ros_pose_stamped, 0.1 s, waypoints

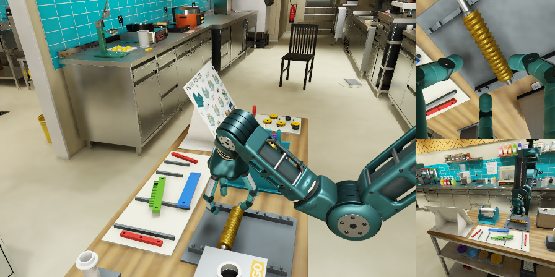R 428 -260 119, 0 0 -100, -4 100 0, 64, tips 0 -40 153, 35 20 153, -35 20 153. Base. Camera 554 308 603, -13 -88 -47, -99 16 -3
pose: {position: {x: 0.4283, y: -0.2596, z: 0.1186}, orientation: {x: -0.018, y: 1.000, z: 0.000, w: 0.001}}
gripper: {position: 0.0637}
thumb: {thumb_x: 0.0000, thumb_y: -0.0402, thumb_z: 0.1527}
index: {index_x: 0.0349, index_y: 0.0202, index_z: 0.1527}
middle: {middle_x: -0.0347, middle_y: 0.0200, middle_z: 0.1527}
base: {forward: 0.0000, left: 0.0000, turn_left: 0.000}

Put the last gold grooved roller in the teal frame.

pose: {position: {x: 0.4285, y: -0.2614, z: 0.0631}, orientation: {x: -0.023, y: 1.000, z: 0.002, w: -0.001}}
gripper: {position: 0.0645}
thumb: {thumb_x: 0.0000, thumb_y: -0.0404, thumb_z: 0.1527}
index: {index_x: 0.0354, index_y: 0.0203, index_z: 0.1527}
middle: {middle_x: -0.0349, middle_y: 0.0206, middle_z: 0.1527}
base: {forward: 0.0002, left: 0.0000, turn_left: 0.000}
